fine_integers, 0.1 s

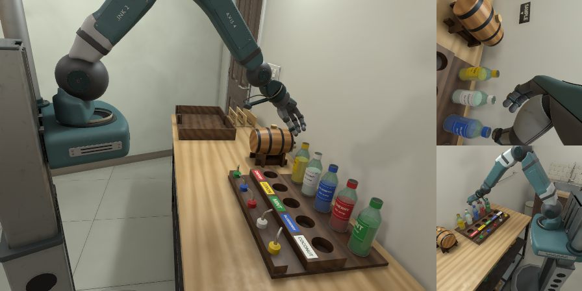R 651 -201 280, 24 -58 -78, 92 38 0, 40, tips 15 19 124, 24 74 125, 6 74 125. Base. Camera -22 -701 540, 53 75 -39, 83 -55 8
65092,-20064,27960,14088,21113,-4948,4003,1536,1903,12389,2355,7363,12494,614,7449,12523,0,0,0

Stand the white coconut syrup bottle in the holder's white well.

70350,-19562,24749,13793,21270,-4845,4037,1549,1878,12390,2353,7384,12497,608,7476,12473,-3,0,-4
